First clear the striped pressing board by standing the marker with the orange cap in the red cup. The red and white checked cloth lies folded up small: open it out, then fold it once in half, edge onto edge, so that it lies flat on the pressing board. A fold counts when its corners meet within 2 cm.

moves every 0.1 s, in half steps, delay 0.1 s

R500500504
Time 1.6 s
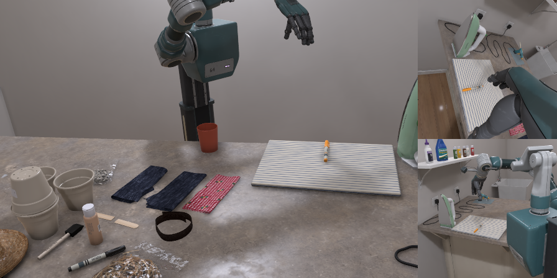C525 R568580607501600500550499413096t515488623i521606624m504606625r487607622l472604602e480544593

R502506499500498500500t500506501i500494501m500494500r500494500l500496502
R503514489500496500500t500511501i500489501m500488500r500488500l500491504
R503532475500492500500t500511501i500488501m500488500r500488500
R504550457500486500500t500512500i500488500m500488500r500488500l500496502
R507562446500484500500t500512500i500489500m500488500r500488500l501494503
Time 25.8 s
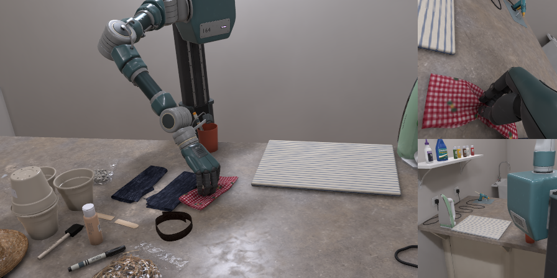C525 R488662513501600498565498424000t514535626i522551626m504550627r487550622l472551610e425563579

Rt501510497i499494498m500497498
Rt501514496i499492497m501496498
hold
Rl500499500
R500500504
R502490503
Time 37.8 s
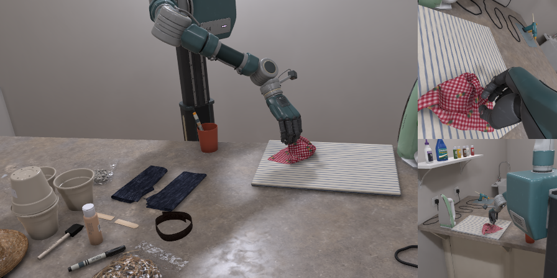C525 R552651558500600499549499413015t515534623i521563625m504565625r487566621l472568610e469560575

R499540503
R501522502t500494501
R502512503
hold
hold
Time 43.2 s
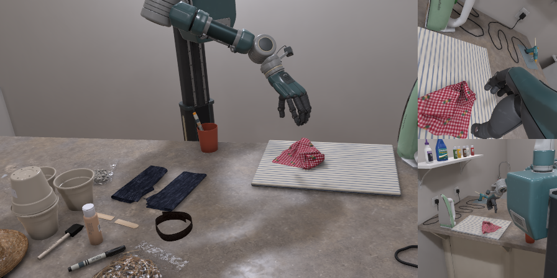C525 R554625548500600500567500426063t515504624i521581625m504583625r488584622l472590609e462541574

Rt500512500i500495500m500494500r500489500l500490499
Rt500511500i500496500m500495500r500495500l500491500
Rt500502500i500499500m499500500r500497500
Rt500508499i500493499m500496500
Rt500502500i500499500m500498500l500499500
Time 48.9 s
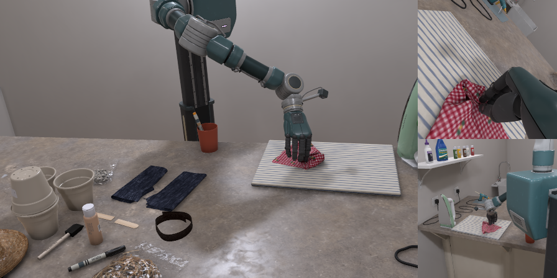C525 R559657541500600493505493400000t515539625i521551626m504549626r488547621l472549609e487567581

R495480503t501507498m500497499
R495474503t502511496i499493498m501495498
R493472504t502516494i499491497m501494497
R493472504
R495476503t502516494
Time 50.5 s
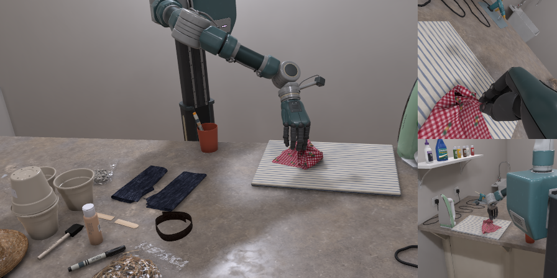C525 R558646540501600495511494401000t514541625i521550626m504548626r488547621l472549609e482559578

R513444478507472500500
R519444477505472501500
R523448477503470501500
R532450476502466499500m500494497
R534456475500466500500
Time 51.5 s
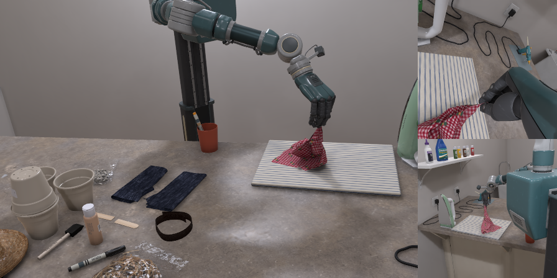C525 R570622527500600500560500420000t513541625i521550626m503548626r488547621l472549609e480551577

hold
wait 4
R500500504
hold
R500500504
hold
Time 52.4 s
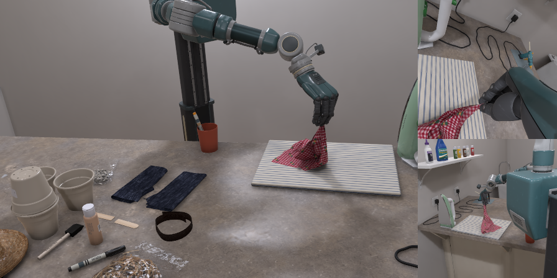C525 R571621527501600500561500421000t513541625i521550626m503548626r488547621l472549609e480551577

hold
R505500501498496501500
R513498499496492498500
R524498493494486494500
R530498488490480492500
R537500487489476490500
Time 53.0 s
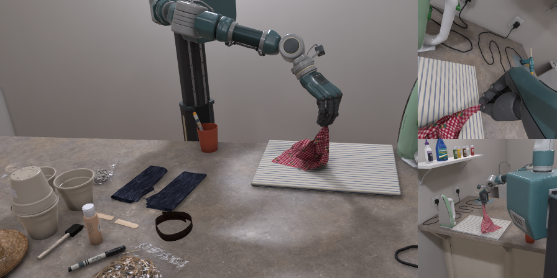C525 R574621525503600497567496426000t513541625i521550626m503548626r488547621l472549609e482553577

R535498488488478488500
R527500491492484491500
R517498494494488494500
hold
hold
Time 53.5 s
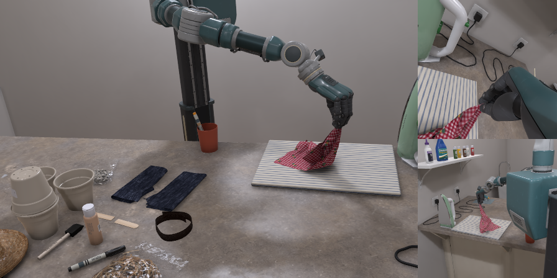C525 R582622522511599491577486438000t513541625i521550625m503548626r488547621l472549609e486559579

hold
hold
hold
R500498504
hold
R501496506
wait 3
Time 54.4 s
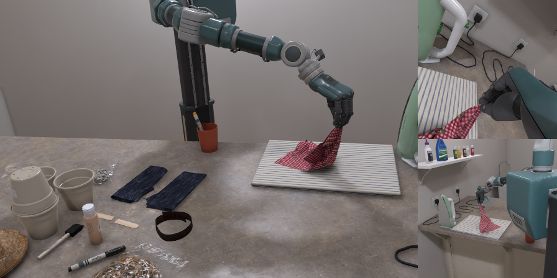C525 R582621522511599491577486438000t513541625i521550625m503548626r488547621l472549609e486558579

R499500505
R499508505e505512501
R499522505e505526501
R500536504e507542503
R499548503e507552503
R499552503e507554503
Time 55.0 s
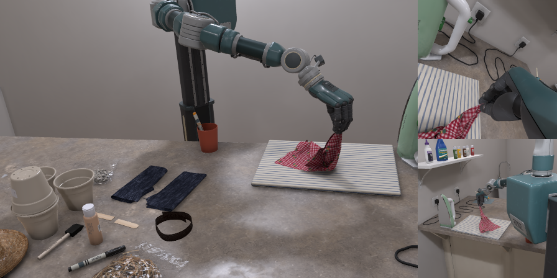C525 R582627522511599491577486438000t513541625i521550625m503548626r488547621l472549609e486562579

R500554504e507556503
R501546506e504554502
R500544507e501554502
R499546505e504554502
R498542504e504548502
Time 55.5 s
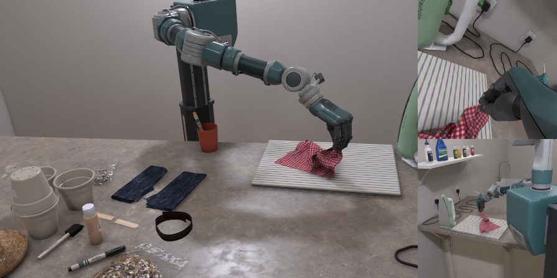C525 R582640522511599491577486438000t513541625i521550625m503548626r488547621l472549609e486575579

R500538504e507542503
R500532504e505540501
R500534504e504542502
R499528505e502540499
R499516505
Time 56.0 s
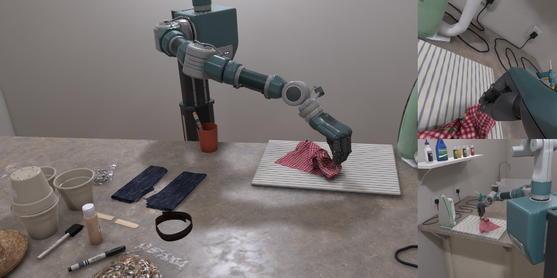C525 R582651522511599491577486438000t513541625i521550625m503548626r488547621l472549609e486587579

hold
hold
R500500504
hold
Rt503517494
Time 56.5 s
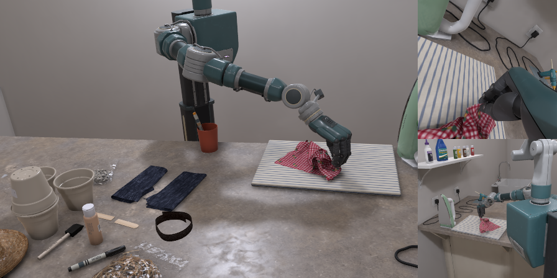C525 R582651522511599491577486438000t513541625i521550625m503548626r488547621l472549609e486588579

R505500504499498498500t505528487i498485493m502491495
R511502503497496495500t507539478i497478489m502488493
R523506500491494489500t507541476i496477488m501487492
R534512498486492485500i495478489
R540516497485492483500t506538477i496477488
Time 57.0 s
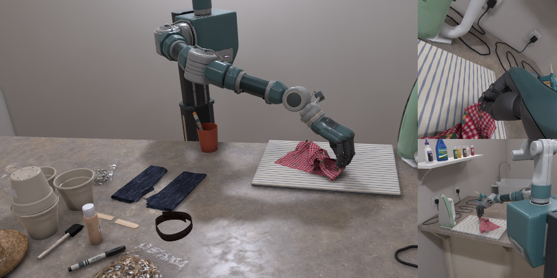C525 R586653521518598487578478442000t514545624i522550626m505550627r488547621l472549609e488591580

R543518497488494484500
R535520500492496486500m500485491
R524518502492500491500
R513510502494500494500t505529484i497483493m500491494r499504501l499504501
Rt502503496i499502499m499508498r499515502l498516502
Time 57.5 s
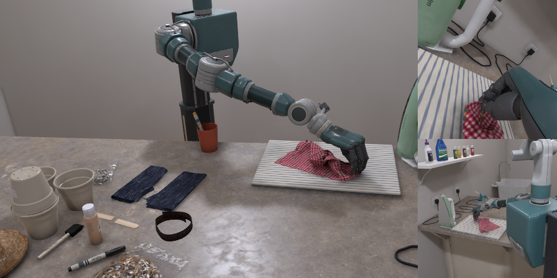C525 R595657519528594480577466446000t514545624i522551626m504550627r488548621l472550609e495599585

Rt501478501i499520500m499524499r499525501l499524501
Rt500470502i498525500m500526500r500526500l501522500
R497492507t501470502i498522499m500518500r501515499l502513499
R498482508t500486500i499510499r501506499l502508499
R497474507t500491499l501504499
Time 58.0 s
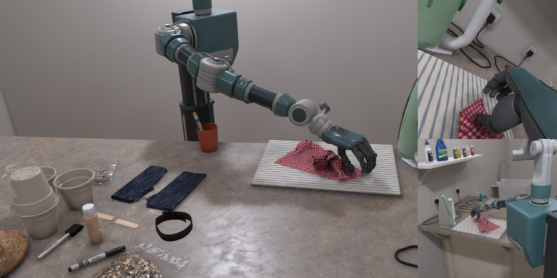C525 R595656519528594480577466446046t515516625i520577625m504577626r488577622l472578610e495598585

R497460507t500498500
R489448513501502502500t500501500
R477440523505504504500
R457432533508504509500t500502500
R443428544511506514500
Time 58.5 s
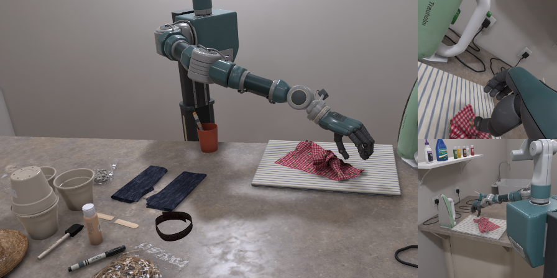C525 R592645521526595482577468444047t515515624i521578625m504577626r488577622l472580609e489590581

R433424552512506516500
R431424556513506518500
R431424556515506517500
R433422555516508518500
R435424551515508517500
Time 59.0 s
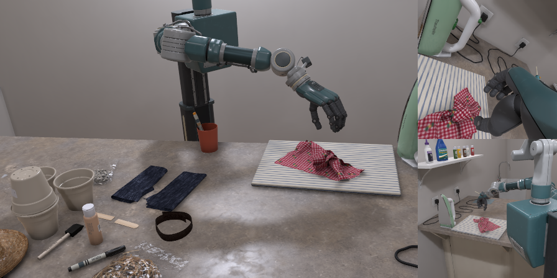C525 R574626533512599491576484437046t515516624i521578625m504577626r488577622l472580609e471571576

R439428549513506518500
R450442540511504514500
R465458531509502511500
R483478518
hold
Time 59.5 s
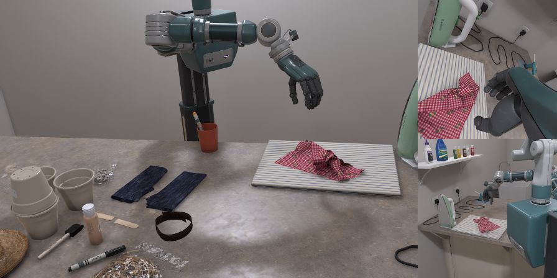C525 R560612543501600499574499433046t515516624i521578625m504577626r488577622l472580609e460559577

R500498504
hold
Rt500499500i500501500m500501500r500502500l500501500
R500502504500506500500t500493500i500507500m500507500r500507500l500507500
R499508505500512500500t500491500i500508500m500509500r500509500l500509500
R496518509500520500500
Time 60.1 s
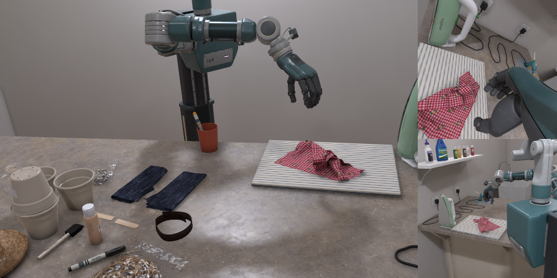C525 R560612543500600500573500431054t515512624i521582625m504582626r488582622l472585609e460558577

R493526511498528501500
R492532514498536501500
R492532514500540500500e522490505
R492532514500540500500e524494504
R491532512498538501500
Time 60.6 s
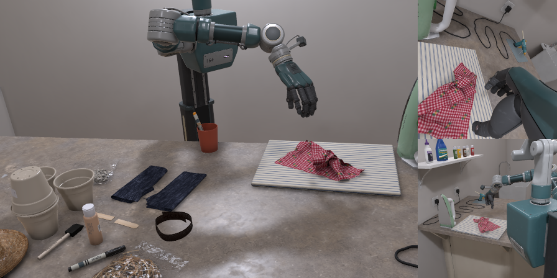C525 R558619546500600500551500414064t515507624i521586625m504586626r488587622l472589609e463557577

R491534512498538501500
R491534512500538500500
R492532514500538500500
R492532514499538503500
R492532514499538503500
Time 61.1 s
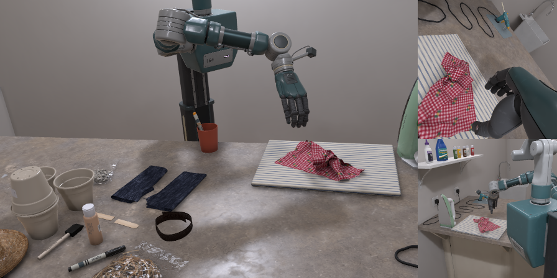C525 R555628548500600499516499401064t515507624i521586625m504586626r488587622l472589609e471558578

R492532514500538500500
R491532512500538500500
R491534512498540501500
R491534512498540501500
R492532514498538501500
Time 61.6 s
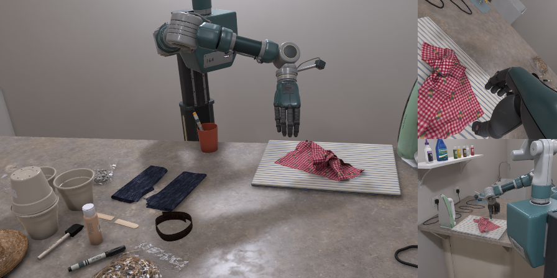C525 R553637551500600499481499402064t515507624i521586625m504586626r488587622l472589609e479562579

R492532514501538502500
R492532514501538502500
R491534512500538500500
R491532512498538501500
R491534512498534501500
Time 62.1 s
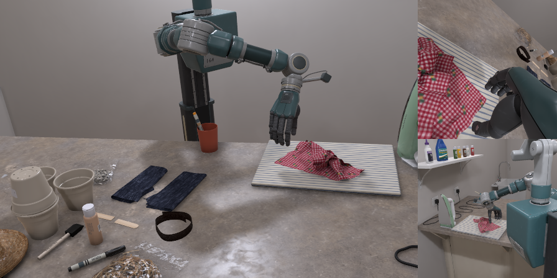C525 R551645553499600500452499412064t515507624i521586625m504586626r488587622l472589609e485567580

R495534510500530500500
R495538508500520500500
R499542505500510500500
R500538504
R500530504
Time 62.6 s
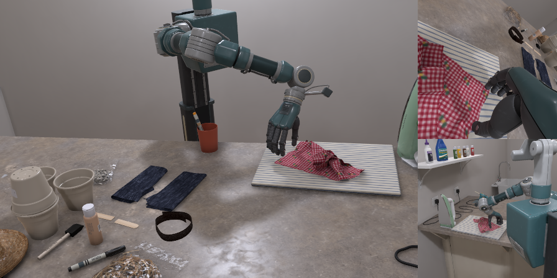C525 R550656555499600500437499423064t515507624i521586625m504586626r488587622l472589609e490576581

R499520503
R499512503
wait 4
R501500502
hold
R501500502
hold
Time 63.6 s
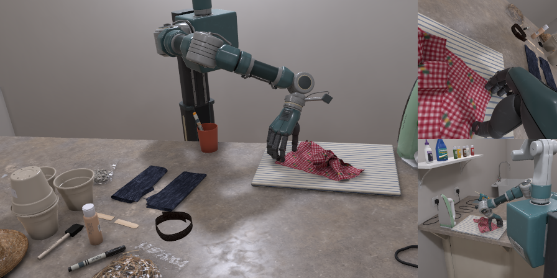C525 R550659555499600500437499423064t515507624i521586625m504586625r488587622l472589609e491577581

Rm501500500
hold
hold
R501502502t500501500
R501504502
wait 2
R497504499500498500500
R493502497500494500500
R487502489500488500500t501502500m500501500
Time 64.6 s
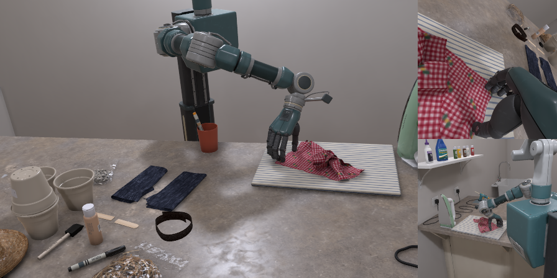C525 R550659554499600500438499422064t515506624i521586625m504585625r488587622l472589609e490577581

R478502483500484500500e470508485
R473502479500482500500e459510483
R473502479500480500500
R473502479498480501500i501501500m499502500
R473502483498480501500
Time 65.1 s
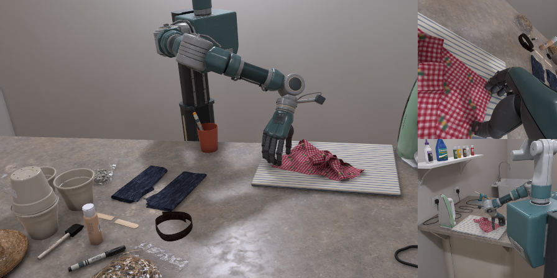C525 R545659549499600500449499414063t516507624i521585625m504586625r488587622l472589609e483578578

R473502493500480500500
R471502502500478500500t499503501m500500501
R470502509500478500500t498503501
R472502512500478500500m501500500
R475504513500480500500t497502500
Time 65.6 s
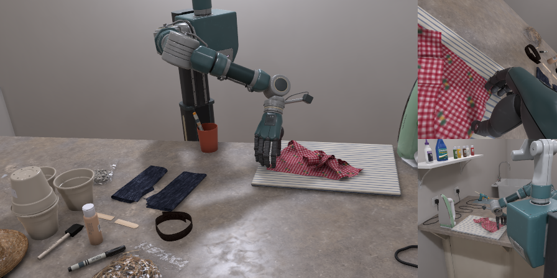C525 R537659548500600499467499405063t517509625i521586625m504587625r488587622l472589609e471574575

R478500511500484500500t497501500
R485486507499490503500
R493470504499494503500i500496500m500497500r500497500l500497500
R504454502500494500500t500506499i500494500m500495500r500495500l500495500
R508448502500490500500t501507499r500495500l500495500
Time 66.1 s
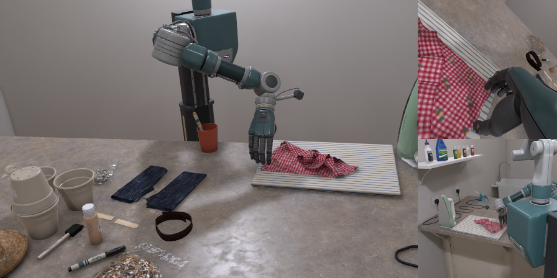C525 R534655549499600499476499403060t514510625i521584625m504585625r488585622l472587609e466571574

R516446500500480500500t501503499i500495500m499495500r500495500l500495500
R523448495500470500500t501502500m499495500r500496500l500496500
R526448493500462500500t501506500i499497500m500499500r500497500
R528448492500460500500t502522496i499489499m500496499
R528448492500460500500t500503500i500498500m500499500
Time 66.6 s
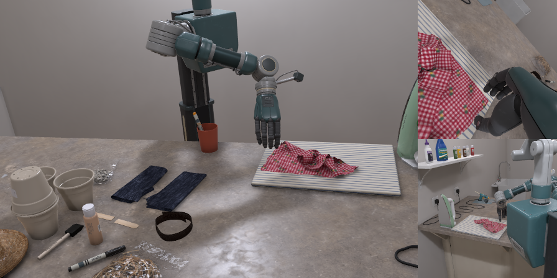C525 R540641547499600499502500400038t516523623i521575625m504579625r488578622l472580609e461563575

R528450492502462499500t499493501i500503500
R529450494501462497500
R529450494501460497500
R528450492500460500500
R528448492500460500500
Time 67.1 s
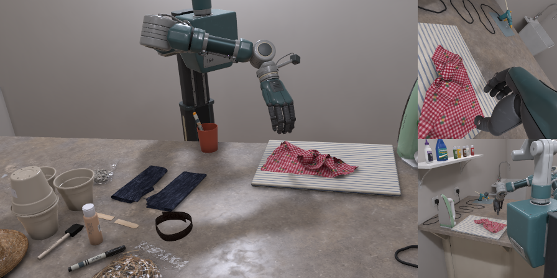C525 R547628545500600500536500407046t515517624i521577625m504578625r488578622l472580609e457559576

R529448494500460500500
R529448494500460500500
R527448495500460500500
R526450493501462497500e505494501
R523460495502468499500
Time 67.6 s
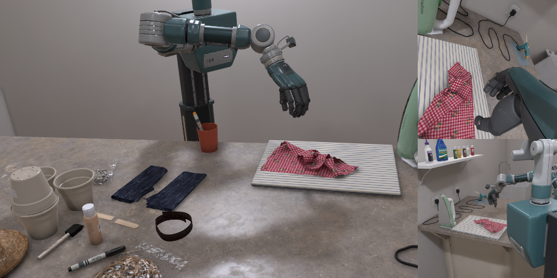C525 R554615543500600500566501425046t515517624i521578625m504578625r488578622l472580609e456557577

R518470498500476500500
R510484501
hold
hold
hold
R506514499500498500500t500505500i500495500m500495500r500494500l500494500
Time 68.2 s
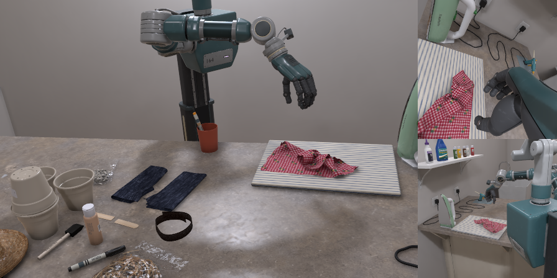C525 R556611542500600501574501432046t515517624i521578625m504578625r488578622l472580609e457557577

R514530489i500490500m500490500r500490500l500490500
R524556478501496502500t500505500i500494500m500495500r500495500l500495500
R532574469502496503500t500505500i500496500m500495500r500495500l500496500
R536584464502494503500t500504500i500498500
R538584463501494502500t500501500i501500500m501500500r500498500
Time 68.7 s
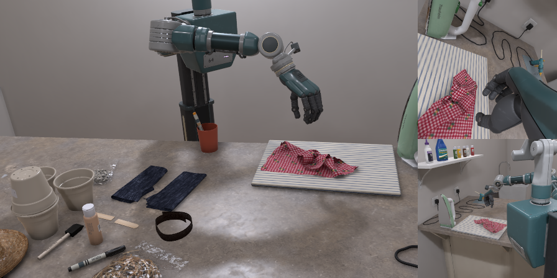C525 R561624536498600502576503435031t515523625i521569625m504569625r488569622l472571609e463563576

R536582464501494502500t501509498i500495499m500498499
R532580469501496502500t500502500i500499500m500499500
R525572475500496500500t500507499i500498500m500498500
R517562485t500497501i500501501m500500501
R507544493
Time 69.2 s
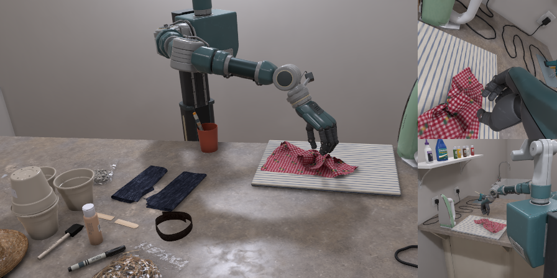C525 R569644527496600504579505438022t515530624i521566625m504567625r488568622l472570609e477579576

R503528501498500501500
R501512502
R500504504
hold
hold
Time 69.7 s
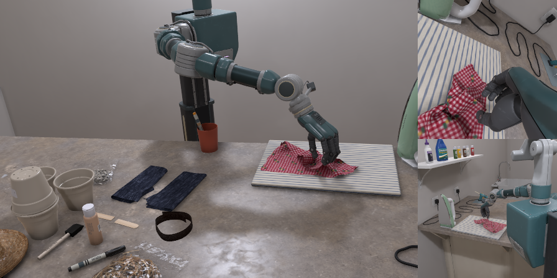C525 R570649527496600503579505439026t515526625i521567626m504568626r488568622l472570609e480583577

R498502501
R496510500
R494518501
R494522501
R497522502
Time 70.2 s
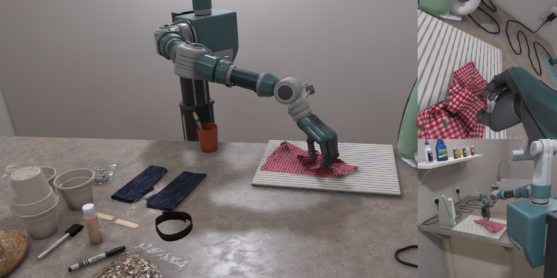C525 R569652526496600503579505439026t515526625i521567626m504568626r488568622l472570609e479584577

R499522503
R499516503
R500512504
hold
hold
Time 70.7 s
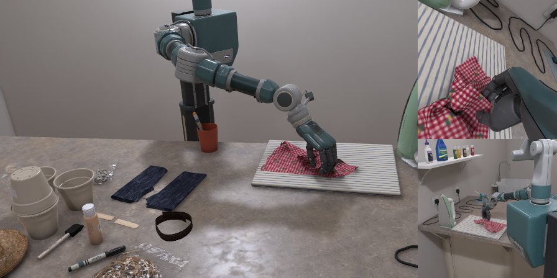C525 R569657526496600503579505439026t515526625i521567626m504568626r488568622l472570609e480587577

R499498503
hold
Rt500504500i500496500m500496500r500497500l500497500
R499498505t500506500i500494500m500494500r500495500l500495500
R497498507i500494500m500494500r500495500l500495500
R497498507t500505500i500494500m500494500r500494500l501494500
R497498507t500505500i500494500m500494500r500495500l501494500
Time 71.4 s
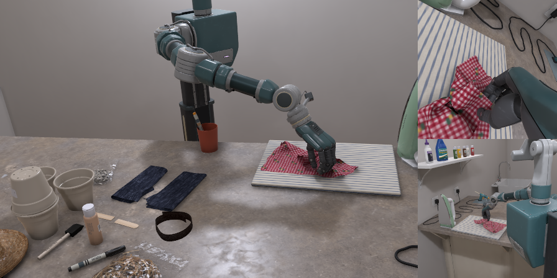C525 R568657526496600503579505438014t515532625i521561626m504561626r488563622l472565609e479587577

R497498507t500505500i500494500m500494500r500494500l500495500
Rt499505500i500493500m500494500r500494500l500495500
R496500505t499505499i500493499m500494499r500494500l500495500
R497500507t500506499i500492498m500494499r500494500l500494500
Rt500505500m500494500r500494500l500494500
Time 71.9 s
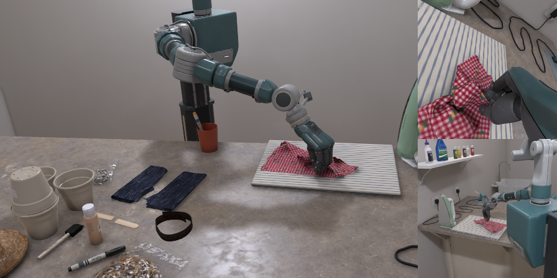C525 R567657527496600503579505439000t515538625i521552626m504552625r488553622l472556609e478587576

Rr500494500l500494500
R499498503t501505498m500499499
Rt501511496i499493497m500497498
R499490503t502516494i499490496m500496497
R500480504t502517494
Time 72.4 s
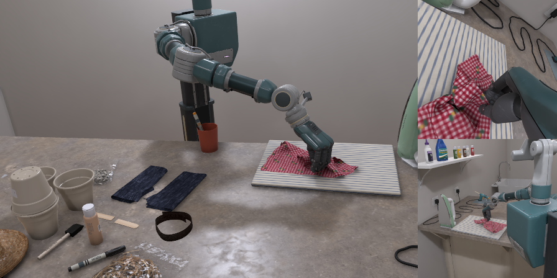C525 R567656527496600503579505439000t514539625i522550626m504548625r488547622l472549609e478586576

R500468504m501496498
R501460506
R508454509
R515450517
R521448522e512472504
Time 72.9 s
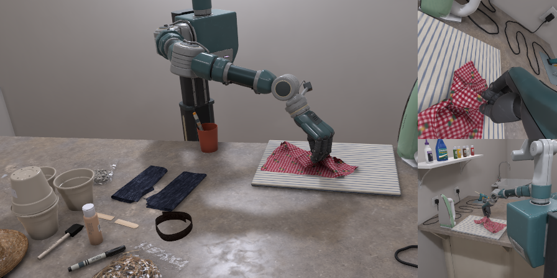C525 R569647528496600503579505438000t514540625i523550626m504549625r488547622l472549609e477581576

R525446525e516468507
R527448526
R529450529
R533454531
R538454531
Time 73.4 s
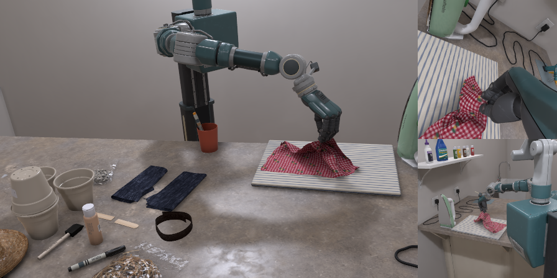C525 R575635534496600503579505438000t514540625i523550626m504549625r488547622l472549609e480574577

R539456533
R539456533
R531462528
R522472521
R512484512
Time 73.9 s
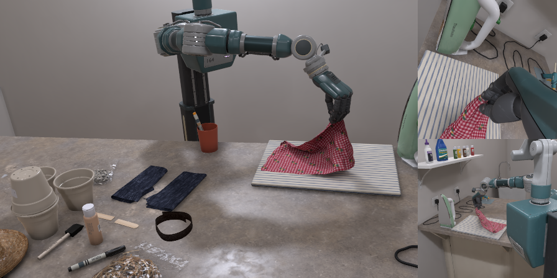C525 R584624541496600503579505439000t514540625i523550626m504549625r488547622l472549609e488569581

hold
R499500503
hold
hold
hold
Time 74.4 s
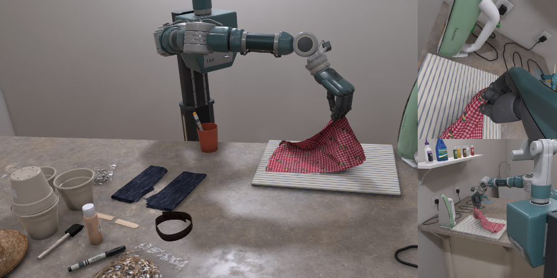C525 R584624541496600503579505439000t514540625i523550626m504549625r488547622l472549609e488568581

hold
hold
hold
hold
hold
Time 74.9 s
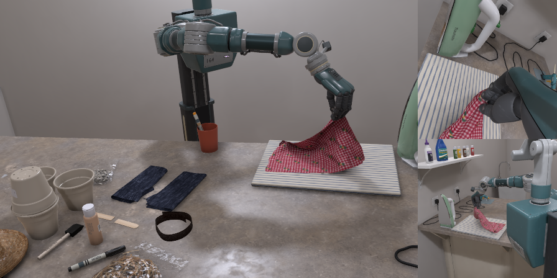C525 R584624541496600503579505439000t514540625i523550626m504549625r488547622l472549609e488568581

hold
hold
hold
hold
hold
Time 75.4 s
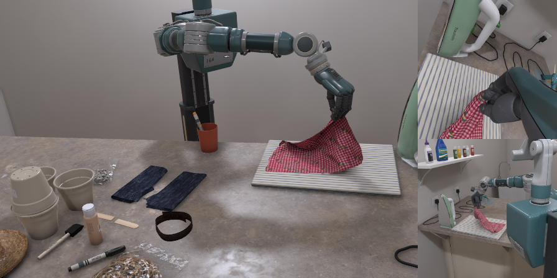C525 R584624541496600503579505439000t514540625i523550626m504549625r488547622l472549609e488568581

hold
R508504509496498500500t503520493i497489496m500495498
R517510516488498503500t504531485i496482492m501492495
R532520525477496505500t506540477i496476488m501489493
R544526534469496507500t507540477
R549532538465494507500
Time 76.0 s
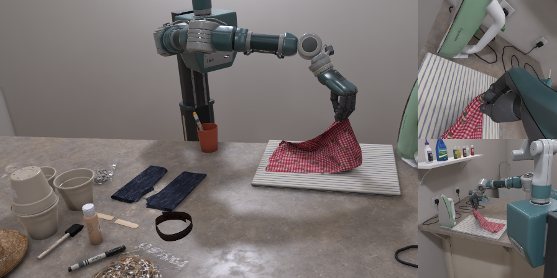C525 R588627544494600492580500440000t514541624i522550626m506549625r488547622l472549609e491568583

R549532538463494509500
R545538536463494509500e559520532
R544544534464496510500e555542532
R539552533464496510500e555560529
R536554532462496511500e555572532
